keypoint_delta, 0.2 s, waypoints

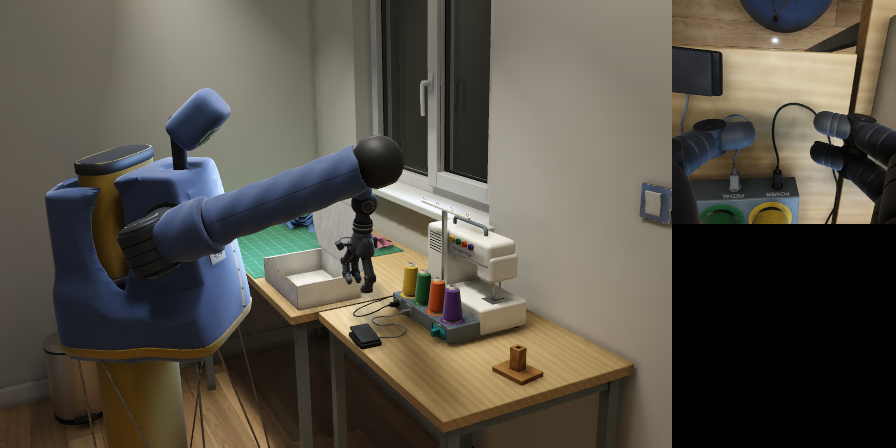R 40 744 1948, -9 99 5, -39 -8 92, 50, tips 0 -37 160, 15 35 162, -15 36 161. Camera 858, -1 27 96, 100 4 0

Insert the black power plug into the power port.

R494495498496499503499500495t500500500i500500500m500500500
